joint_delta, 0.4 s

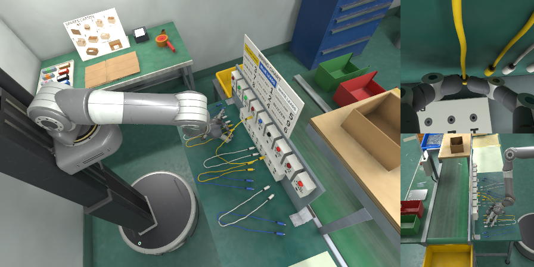R joints 31 95 27 100 16 -66 -101, 645 -12 774, 74 -5 -67, 18 98 12, 5, tips 0 -19 158, 30 123 158, 0 10 160, -30 123 158. Torso joints 986. Base. Camera 286 -576 1781, 17 53 -83, 87 -48 -13

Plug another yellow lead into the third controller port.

R524480509569517451499495t500512492i500488510m500483488r500487510 B500500500
